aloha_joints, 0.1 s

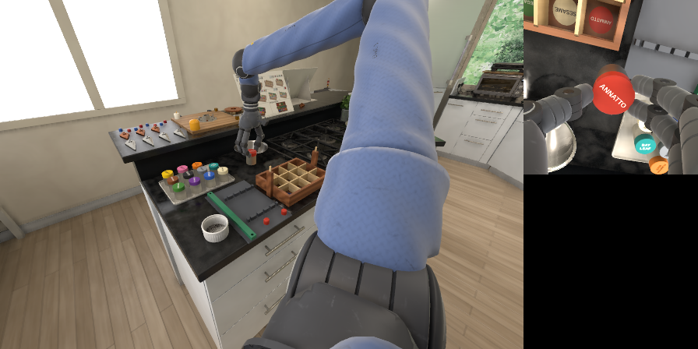R joints -6 127 -12 98 -64 34 25, 571 -777 160, 2 1 -100, 17 99 1, 38, tips 0 -30 176, 15 31 178, -15 31 178. Torso joints 624. Base. Head -59 31. Camera 100 -88 543, 44 -73 -52, -86 -52 0
[-0.112, 2.222, -0.203, 1.715, -1.111, 0.586, 0.430, 0.25, 0.000, -0.030, 0.176, 0.015, 0.031, 0.178, -0.015, 0.031, 0.178, 0.624, 0.000, 0.000, 0.000, -1.027, 0.544]

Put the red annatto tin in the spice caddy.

[0.000, 2.241, -0.341, 1.792, -1.068, 0.577, 0.292, 0.15, 0.000, -0.017, 0.172, 0.015, 0.021, 0.176, -0.015, 0.020, 0.175, 0.625, 0.000, 0.000, 0.000, -1.027, 0.544]
